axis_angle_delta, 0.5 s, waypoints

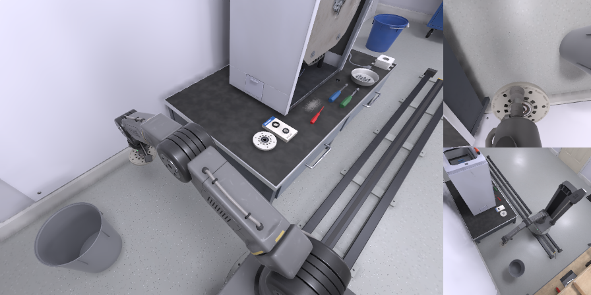R 697 -12 410, 0 0 -100, 0 100 0, 0. Base. Camera 125 149 1101, 44 -45 -77, -73 -68 -2

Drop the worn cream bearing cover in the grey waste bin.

position: 0.0 0.0 0.1; rotation: 0.14 -0.98 -0.15 0.2
base: 0.9 15.2 0.7
